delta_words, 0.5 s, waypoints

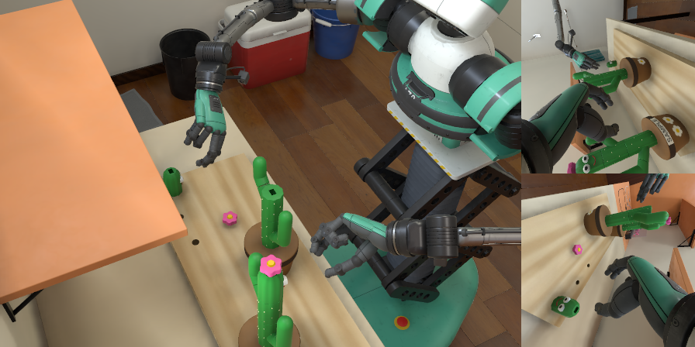R -145 976 980, -53 80 -28, 50 3 -87, 60, tips 15 9 124, 24 85 126, 6 84 125, -9 40 66, -21 39 60. L 119 934 653, -78 55 -31, 36 -2 -93, 38, tips 15 -20 125, 24 -73 125, 6 -73 125, -10 -40 66, -21 -39 59. Base. Camera 1152, 0 73 68, 100 0 0

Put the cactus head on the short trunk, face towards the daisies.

R left 48 down 77 away 23 tipnear 2 cw 14 tipleft 2 open 1t501500500i500500500m500500500r500500500l499500500 L right 0 open 1t500500500i500500500r500500500l499500500 B500500500
